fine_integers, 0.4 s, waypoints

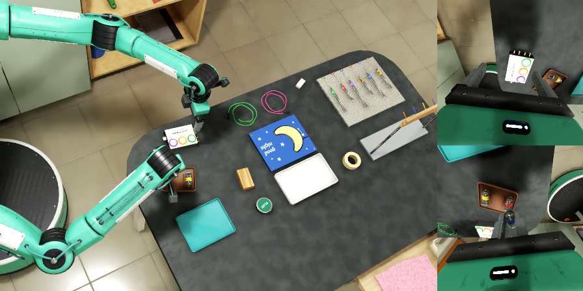R 698 -68 950, 5 22 -97, -84 -52 -17, 20. L 757 154 964, -4 -2 -100, 39 -92 0, 100. Camera 666 -633 2340, 12 44 -89, 98 7 17
69785,-6812,95042,-25561,14053,883,2034,75729,15357,96406,30712,6224,-680,9988

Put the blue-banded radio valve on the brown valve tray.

73733,-6118,92405,-22449,18100,3584,40,75725,15390,96397,30707,6237,-710,9988
